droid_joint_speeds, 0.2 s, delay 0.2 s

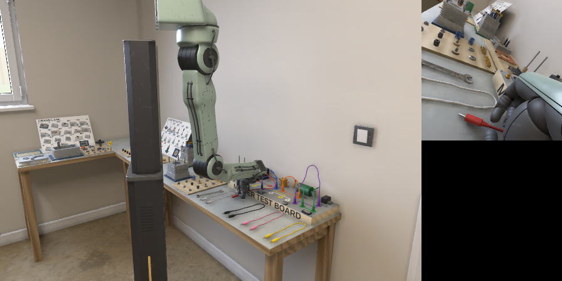R joints -35 1 79 46 -62 -68, 346 376 3, -10 17 -98, 2 99 17, 5, tips 23 39 129, 24 73 131, 8 53 90, -13 48 80. Torso joints 799. Base. Camera -58 -1091 671, 16 96 -23, 99 -16 0

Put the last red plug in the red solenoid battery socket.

[0.00, -0.01, 0.03, -0.01, -0.01, 0.01, 1.00, 0.003, 0.022, 0.001, 0.005, -0.024, 0.000, 0.000, 0.000, 0.000, 0.000, 0.000, 0.000, 0.000, 0.000, 0.000, 0.00]
